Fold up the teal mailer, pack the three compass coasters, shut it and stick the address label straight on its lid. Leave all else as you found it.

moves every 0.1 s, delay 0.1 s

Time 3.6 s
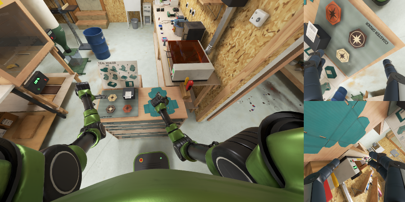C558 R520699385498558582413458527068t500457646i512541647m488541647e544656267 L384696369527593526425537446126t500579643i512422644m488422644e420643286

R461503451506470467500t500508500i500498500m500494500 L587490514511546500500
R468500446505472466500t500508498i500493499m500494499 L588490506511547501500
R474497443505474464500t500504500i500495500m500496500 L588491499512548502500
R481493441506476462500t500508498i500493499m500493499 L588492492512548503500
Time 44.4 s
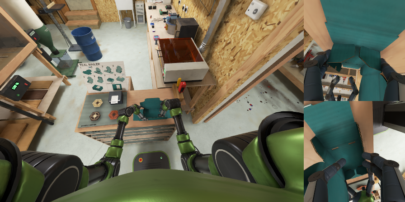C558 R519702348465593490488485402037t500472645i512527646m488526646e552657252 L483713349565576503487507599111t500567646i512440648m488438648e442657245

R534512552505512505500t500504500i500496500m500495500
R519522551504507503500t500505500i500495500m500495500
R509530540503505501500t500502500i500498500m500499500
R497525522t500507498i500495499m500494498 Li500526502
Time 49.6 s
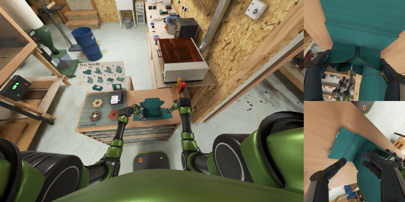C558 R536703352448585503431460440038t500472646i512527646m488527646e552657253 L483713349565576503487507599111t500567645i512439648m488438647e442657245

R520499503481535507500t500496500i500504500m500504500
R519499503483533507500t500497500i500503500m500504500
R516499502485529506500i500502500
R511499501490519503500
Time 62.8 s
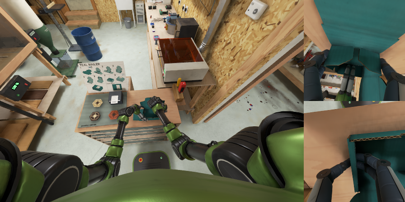C558 R519716352499600507400500493004t500489642i512510644m488510644e542655270 L483714349565576503487507599116t500567646i512435647m488433647e442657245

R500501499t500500499i500499500m500499500 Lt500500501
Rt500499500i500501500m500501500 Li500500499m500501500
Rt500498500i500503500m500503500 Lm500500501
Rt500498500i500503500 Lt500497501i500501500m500501501
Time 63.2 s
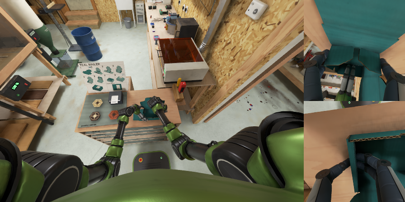C558 R519716352500600506400500493007t500487642i512512644m488512644e542655271 L483714349565576503487507599118t500569646i512435647m488433647e442657245

R500500499 Lt500495501i500502501m500503501
Lt500494501i500504501m500505501
Lt500494501i500505501m500506501
Rt500496500i500504500m500505500 Lt500496501
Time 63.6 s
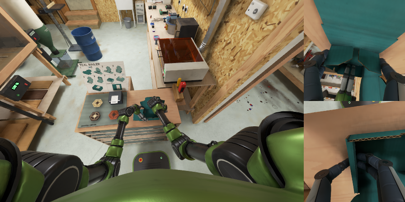C558 R518716352499600506400500493011t500485642i512514644m488514644e541655270 L483714349565576503487507599116t500567646i512435647m488433647e442657245

R500499499t500492502i500508502m500508502 Lt500497501i500502501m500504501
R501497499t500491502i500509502m500509502 Lt500498501m500503501
R501493499t500493502i500507502m500507502 Lt500499500i500501500m500502500
R501488499 Li500501500m500501500
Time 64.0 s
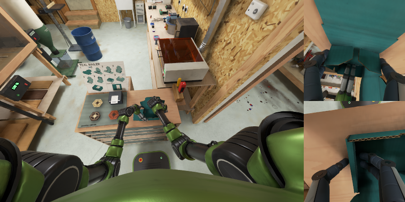C558 R519716352499600506400500493027t500478644i512522646m488521646e542655270 L483714349565576503487507599117t500568646i512435647m488433647e442657245

R500481499t500497501 Lm500502500
R500474498i500501500
R500469499i500501500m500501500 Lt500499501i500501500m500502501
R502469499500500501500m500499500 Li500500501m500501500
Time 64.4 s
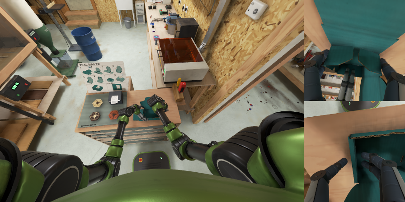C558 R519710351499600507400500493033t500474645i512524646m488524647e542655270 L483714349565576503487507599117t500568646i512434647m488433646e442657245

R512478500499499508500t500503499i500497499m500497499 L500498499t500499500i500500501
R522489500499500514500t500502500i500499500m500499500 L500497499t500500499i500499500m500499500
R521500500499500513500t500504499i500498499m500497499 Lt500502500i500498500m500498500
R513507500500500508500t500507498i500495499m500494499 Lt500503500i500497499m500497500
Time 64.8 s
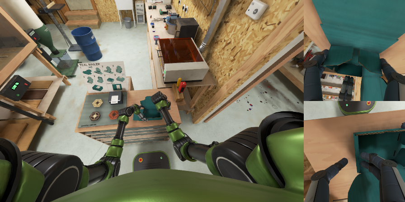C558 R523703352490599506401490493030t500476645i512523646m488523646e544655269 L483714349565576503487507599120t500569645i512433647m488431646e443657245

R505510499t500501500i500499500m500499500 Lt500504501i500496500m500497501
R501512499t500497501i500501501m500502501 Li500496500m500497501
R500513499t500496502i500503502m500504501 Lt500502500
R500515499i500504503 Li500499500
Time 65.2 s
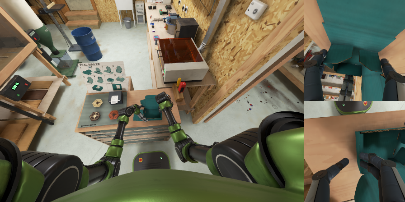C558 R524705352485599506401485493025t500477645i512520644m488520646e546656267 L483713350565576503487507599126t500574646i512428647m488426646e442657245

R500515499m500505501
R500512499i500506504m500506502 Lm500502501
R501503499i500506505 Lm500502500
R501494499i500507506m500507503
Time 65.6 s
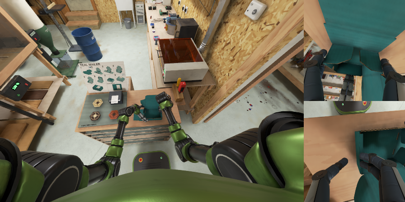C558 R524705353484599506402484493027t500476646i512520644m488520645e546656269 L483713350565576503487507599126t500574645i512427647m488426647e442657247

R500492499i500507506m500507503
Ri500507504m500502501
Rm500498500
Ri500498498m500497499
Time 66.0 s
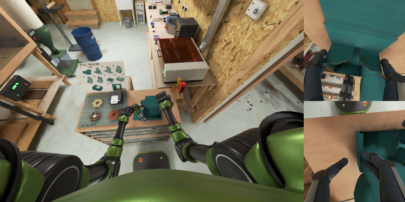C558 R524703352485599505401485493033t500476646i512527650m488526648e546656267 L483713349565576503487508599126t500574645i512427647m488427646e442657245

Ri500496497
Lm500499500
hold
hold
